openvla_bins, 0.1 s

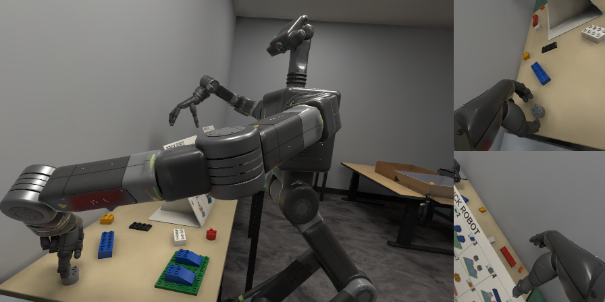R -195 -124 1056, -9 98 16, -95 -4 -32, 96, tips 15 -12 123, 21 106 124, 4 106 125, -13 107 122, -28 104 102. L -336 238 487, -10 98 17, 37 19 -91, 49, tips 15 -15 124, 24 -79 126, 7 -79 125, -10 -40 66, -21 -39 59. Base. Camera 390, 10 -98 -16

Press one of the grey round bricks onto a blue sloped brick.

128 128 128 128 128 128 255 128 128 128 128 128 128 128 128 128 128 128 128 128 128 128 128 133 129 128 128 128 112 128 124 127 128 132 128 128 131 128 128 128 128 128 128 128 128 128 128
